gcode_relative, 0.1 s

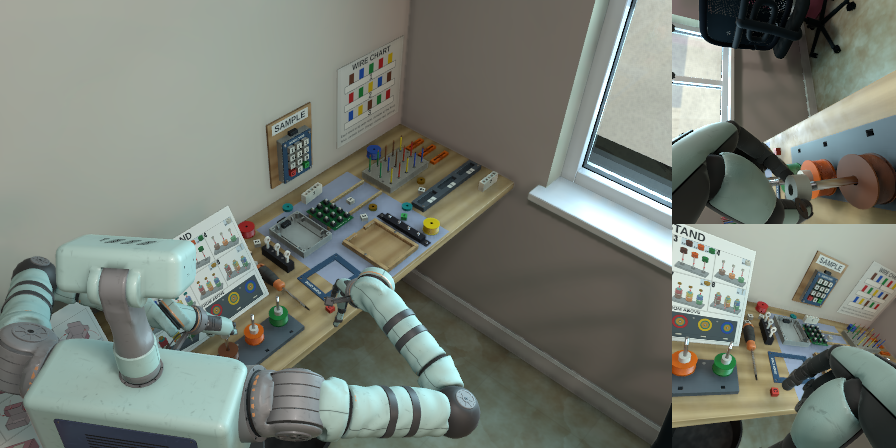R 430 -244 252, -8 30 -95, 97 25 0, 43, tips 13 1 104, 13 77 105, 6 36 62. L 427 25 122, 52 9 -85, -17 98 0, 9, tips 13 -24 105, 13 -54 106, 5 -37 55. Base. Camera -589 -406 1441, 73 12 -67, 16 -99 0

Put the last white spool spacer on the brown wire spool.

T1 G91 G1 X0.0 Y0.0 Z0.0 A0.0 B0.0 C0.0 S42.2
T2 G91 G1 X0.0 Y0.0 Z-10.8 A0.0 B0.0 C0.0 S0.0
